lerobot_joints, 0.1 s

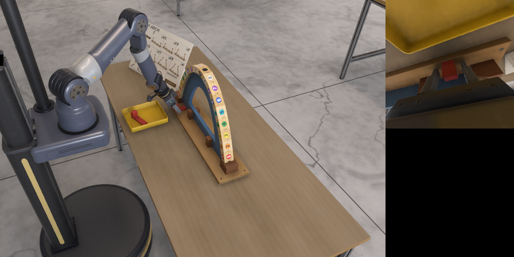R joints -27 73 87 -116 14 140, 551 195 38, 49 0 -87, -1 100 0, 54. Torso joints 588. Base. Camera 84 -1156 1170, 29 69 -67, 93 -38 1
{"j1.pos": -26.9, "j2.pos": 72.9, "j3.pos": 86.7, "j4.pos": -116.3, "j5.pos": 14.1, "j6.pos": 140.2, "grip.pos": 49, "t1.pos": 588.3, "forward.pos": 0.0, "left.pos": 0.0, "turn_left.pos": 0.0}

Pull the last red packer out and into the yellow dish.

{"j1.pos": -26.7, "j2.pos": 72.9, "j3.pos": 86.9, "j4.pos": -118.5, "j5.pos": 14.0, "j6.pos": 142.4, "grip.pos": 13, "t1.pos": 588.3, "forward.pos": -0.1, "left.pos": 0.0, "turn_left.pos": 0.0}
